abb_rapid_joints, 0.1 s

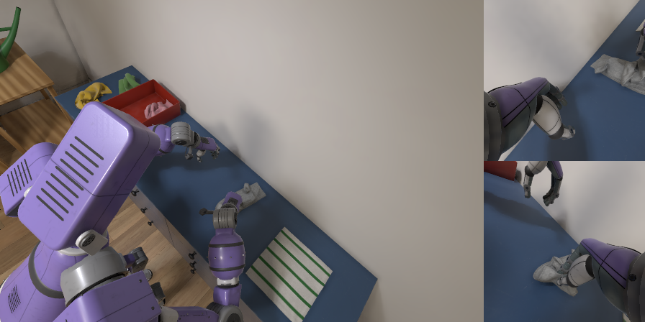R joints 70 33 -55 112 36 -71 28, 512 -28 56, 6 4 -100, 83 55 7, 1, tips 15 37 126, 22 52 126, 2 53 125, -13 48 122. L joints 59 36 -22 112 36 -89 22, 544 200 103, 0 0 -100, -98 17 0, 46, tips 15 -17 124, 21 -77 125, 4 -77 125, -13 -78 122. Torso joints 418. Base. Camera 218 -275 1000, 42 36 -83, 81 -57 16
T_ROB_R: MoveAbsJ [70.4,32.7,-54.7,112.3,36.5,-71.1,28.4], vmax, fine, tool0;
T_ROB_R: g_MoveTo 0.6;
T_ROB_R: Set_thumb [14.6,36.9,126.1];
T_ROB_R: Set_index [21.7,52.2,126.2];
T_ROB_R: Set_middle [2.2,52.8,125.3];
T_ROB_R: Set_ring [-13.1,48.3,122.1];
T_ROB_L: MoveAbsJ [59.3,35.5,-22.0,112.3,35.7,-89.2,22.1], vmax, fine, tool0;
T_ROB_L: g_MoveTo 45.6;
T_ROB_L: Set_thumb [15.2,-16.6,124.3];
T_ROB_L: Set_index [21.1,-77.1,125.2];
T_ROB_L: Set_middle [4.2,-77.3,124.9];
T_ROB_L: Set_ring [-12.6,-77.7,121.6];
Set_torso [418.4];
Set_base [0.0,0.0,0.0];

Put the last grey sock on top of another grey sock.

T_ROB_R: MoveAbsJ [72.7,30.4,-54.4,110.5,36.9,-75.0,30.2], vmax, fine, tool0;
T_ROB_R: g_MoveTo 0.0;
T_ROB_R: Set_thumb [20.0,78.1,105.3];
T_ROB_R: Set_index [18.8,28.5,115.0];
T_ROB_R: Set_middle [4.6,42.6,120.2];
T_ROB_R: Set_ring [-12.5,46.8,122.1];
T_ROB_L: g_MoveTo 46.0;
T_ROB_L: Set_thumb [15.4,-15.8,124.1];
